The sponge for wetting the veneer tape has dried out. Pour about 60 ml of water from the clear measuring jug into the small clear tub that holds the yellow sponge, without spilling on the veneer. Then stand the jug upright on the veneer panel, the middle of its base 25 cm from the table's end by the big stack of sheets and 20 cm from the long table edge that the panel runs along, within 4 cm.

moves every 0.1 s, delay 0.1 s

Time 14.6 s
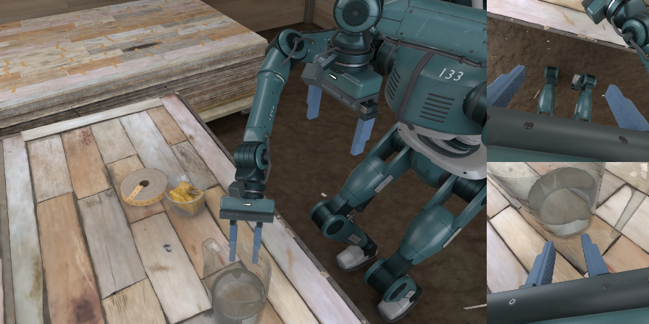C541 R499660357492566425401500510036e526595464 L540595381500600500452500588110e610553358

R498500490
R498500492
R499500495
hold
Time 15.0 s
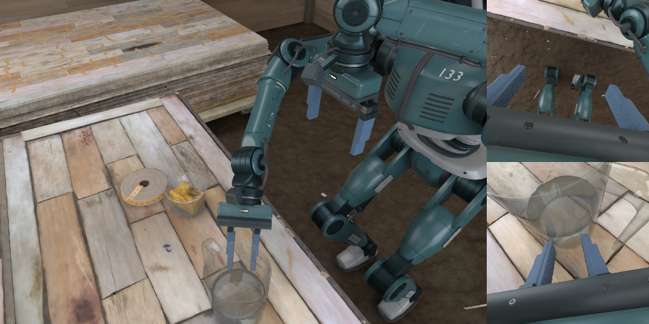C541 R498660354493565425400500510036e528598461 L540595381500600500452500588110e610553358

hold
R501500500500500500464
hold
hold
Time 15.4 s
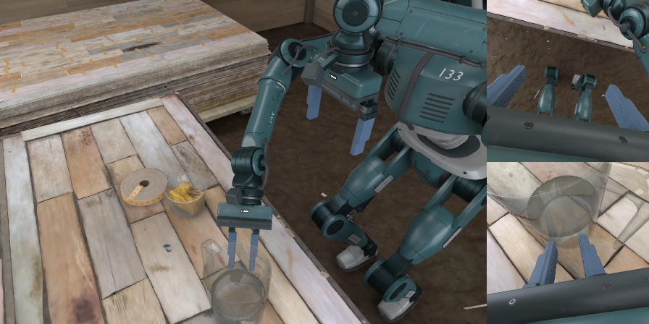C541 R498660354493566425400500510022e528598461 L540595381500600500452500588110e610553358

hold
hold
hold
hold
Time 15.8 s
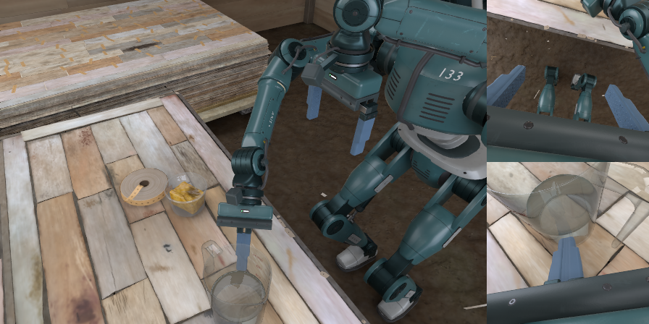C541 R498660354493565425400500510000e528598461 L540595381500600500452500588110e610553358

hold
R499498504500500500535
R498497511
R495495521499501500500
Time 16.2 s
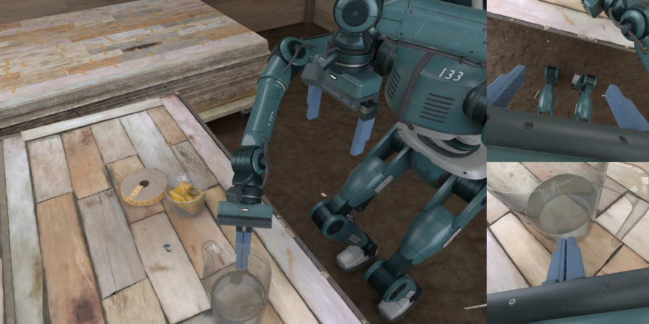C541 R498659356493565425400500510010e526596463 L540595381500600500452500588110e610553358

R491494527497502500500
R480494521496503501500
R472496511496504501500
R471498500496504500500
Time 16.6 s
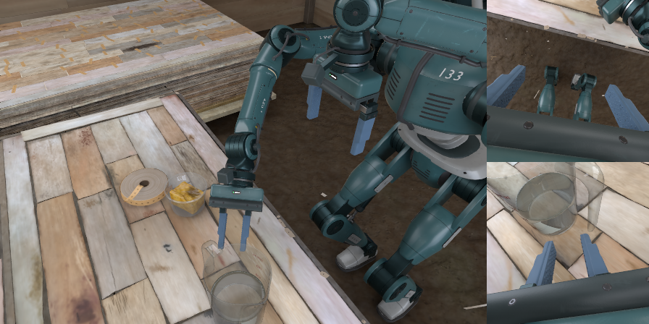C541 R490657364488561422401500515035e522595472 L540595381500600500452500588110e610553358

R473500493496504500500
R482502485496503501500
R491503480497502501500
R497503479
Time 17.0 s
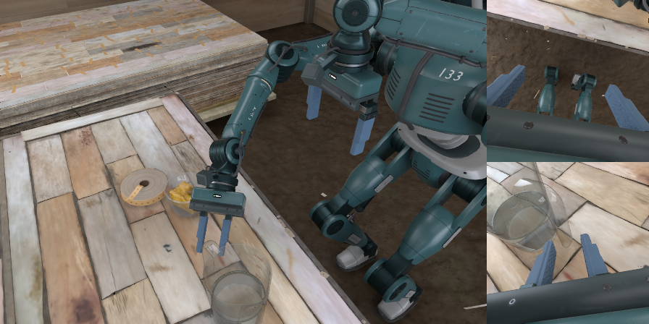C541 R481657359485557419402500519035e524605467 L540595381500600500452500588110e610553358

R498503482499501501500
R500502487
R503501491500500500500
R510501496501498500500
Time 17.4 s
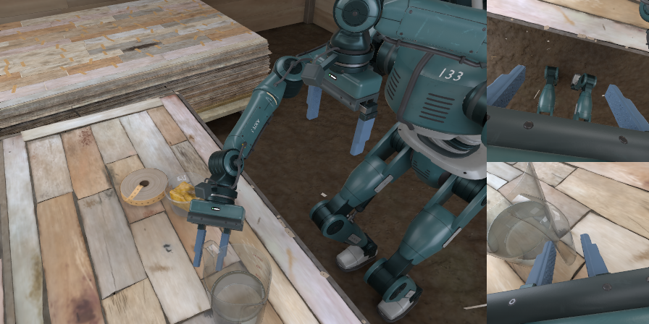C541 R482658353484556419402500519035e529609460 L540595381500600500452500588110e610553358

R517501502502497500500
R520501505503496499500
R521502506503496499500
R522503504504495499500
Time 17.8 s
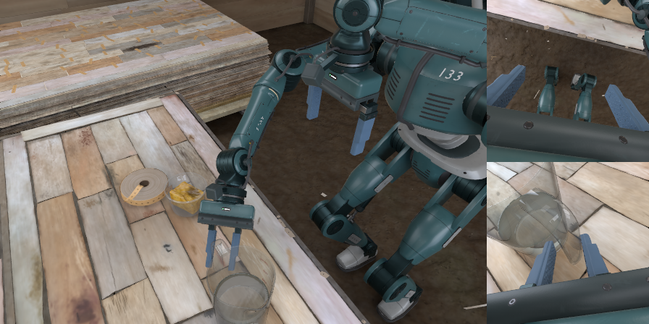C541 R488659354488559420401500515035e527605462 L540595381500600500452500588110e610553358

R522502502504495499500
R522502500504495500500
R521502499504495500500
R518501498503496499500
